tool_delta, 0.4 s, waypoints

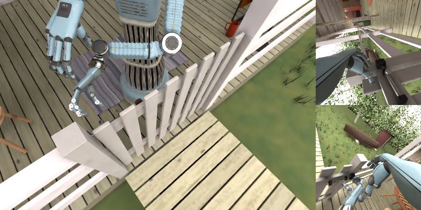R -235 408 370, 0 100 0, -25 0 -97, 108, tips 16 23 126, 25 155 127, 7 155 127, -11 156 122, -28 156 103. L -248 625 300, 54 50 -67, 78 0 63, 54, tips 16 -54 128, 25 -124 128, 7 -124 128, -11 -125 122, -28 -128 106. Camera 1502, 3 89 45, 100 -3 0

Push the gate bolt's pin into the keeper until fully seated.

done
